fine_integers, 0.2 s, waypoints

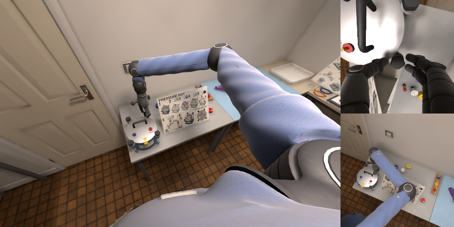R 772 -52 169, 0 1 -100, 98 20 1, 43, tips 0 -34 176, 15 31 178, -15 31 178. Base. Head -19 50. Camera 131 -30 906, 60 -21 -77, -33 -95 0
77191,-5229,16904,-19829,-24341,-138,4250,0,-3396,17642,1517,3087,17814,-1517,3122,17808,0,0,0,-3311,8779

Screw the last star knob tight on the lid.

77218,-5317,17000,-9001,-30122,-133,4489,0,-3393,17642,1517,3205,17806,-1517,3239,17802,3,3,0,-3138,8767
